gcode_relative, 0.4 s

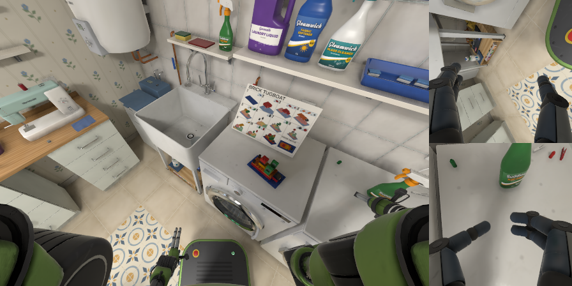R 289 -648 966, 35 -53 -78, -70 -69 16, 30, tips 0 -24 129, 12 23 130, -12 23 130. L 202 220 512, 72 0 -69, -69 0 -72, 126, tips 0 75 145, 12 -74 147, -12 -74 147. Base. Head 0 52. Camera 106 -1 1595, 62 0 -78, 0 -100 0

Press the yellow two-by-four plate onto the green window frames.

T1 G91 G1 X-40.8 Y-69.0 Z-8.1 A21.6 B7.6 C-23.1 S30.4
T2 G91 G1 X-0.1 Y-0.3 Z0.2
